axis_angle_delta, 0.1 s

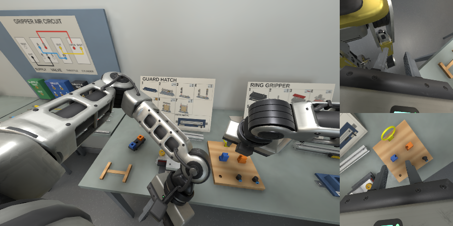R 426 -91 168, 43 -7 -90, -17 -99 0, 42. L 145 103 92, -57 36 -74, 53 85 0, 38. Base. Head 22 38. Camera 120 33 495, 73 30 -61, 38 -92 0

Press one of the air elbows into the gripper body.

right position: -0.2 -3.0 -2.4; rotation: -0.04 -0.61 0.79 15.8
left position: 0.2 -0.9 2.6; rotation: 0.00 0.02 1.00 15.5
base: 0.0 0.0 0.0
